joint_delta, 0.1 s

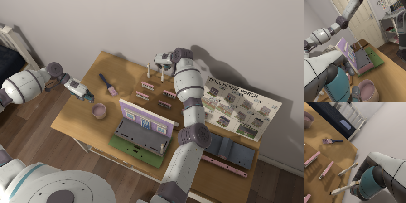R joints 77 11 -55 46 79 -64 -63, 918 10 193, 21 -2 -98, 18 98 2, 0, tips 21 44 153, 24 72 155, 9 54 82. L joints 73 71 -81 92 136 -66 -92, 564 361 175, -1 -26 -97, 5 96 -26, 19, tips 24 -30 133, 26 -86 135, 9 -54 93. Torso joints 554. Base. Camera 79 -208 1441, 42 15 -89, 32 -95 0

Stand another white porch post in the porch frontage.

R502500501499500497501500t502519494i503483494m500500498 L500500500500500500500501t500500500i500500500m500500500 B500500500
